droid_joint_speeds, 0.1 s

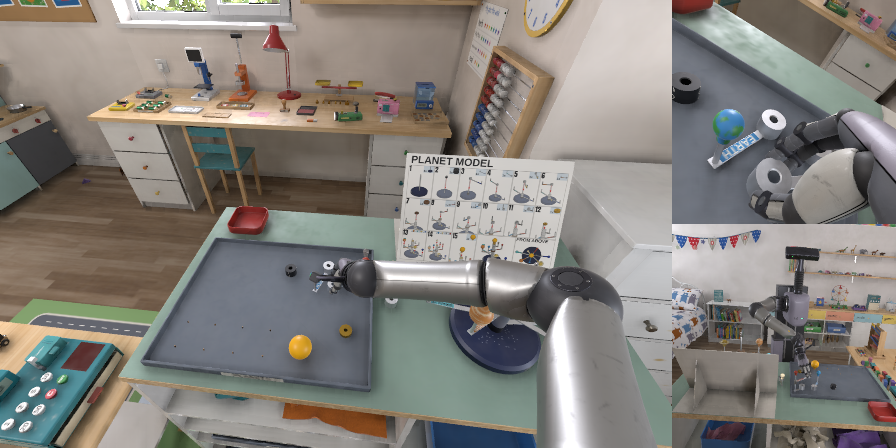R joints 94 41 63 98 -137 -44 110, 585 -71 850, 11 36 -93, 95 -30 0, 22, tips 13 21 104, 20 55 105, 4 56 105, -9 34 52. Torso joints 758. Base. Head -8 41. Camera 135 -13 1439, 75 -10 -66, -14 -99 0

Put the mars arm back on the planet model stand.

[0.58, 0.60, -0.10, 0.43, 0.62, 0.09, -0.76, 0.91, 0.000, 0.000, 0.000, 0.000, 0.000, 0.000, 0.000, 0.000, 0.000, 0.000, 0.000, 0.000, 0.000, 0.000, 0.000, 0.00, 0.00, 0.00]
